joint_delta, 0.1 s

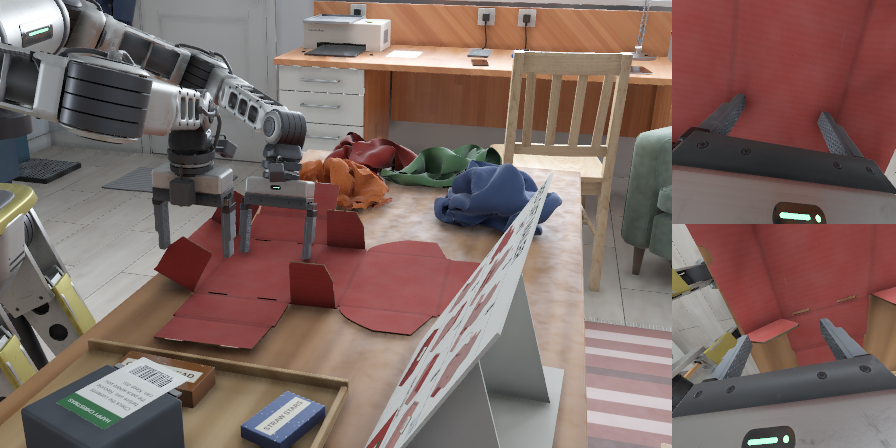R joints 85 29 -105 115 79 -76 13, 343 -73 82, -1 0 -100, 97 -26 -1, 96. L joints 61 29 -81 84 79 -71 -53, 450 70 17, -7 -29 -95, -97 25 0, 102. Torso joints 417. Base. Camera 579 -1168 534, -2 93 -35, 100 2 1

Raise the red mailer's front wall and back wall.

R510507513447523496438499 L491499494496492510493501 T499 B500500500
